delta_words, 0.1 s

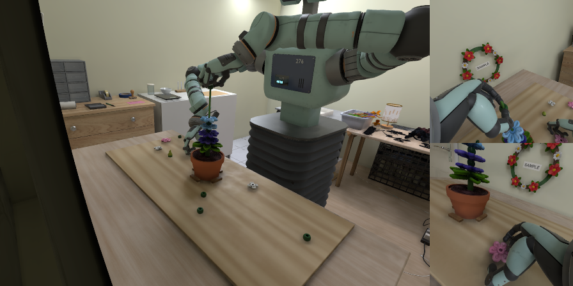R -48 375 804, 35 87 -35, -70 0 -71, 33, tips 13 8 94, 13 70 93, 5 37 62. L -9 101 655, -25 87 43, 87 0 49, 6, tips 15 -25 90, 15 -50 92, 5 -37 56. Camera 1207, 2 37 93, 100 -5 0

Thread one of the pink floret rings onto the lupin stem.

R down 2 close 1t500499500i500501500m500500501 L down 39 away 1 close 4t500498499i501503498m500500500
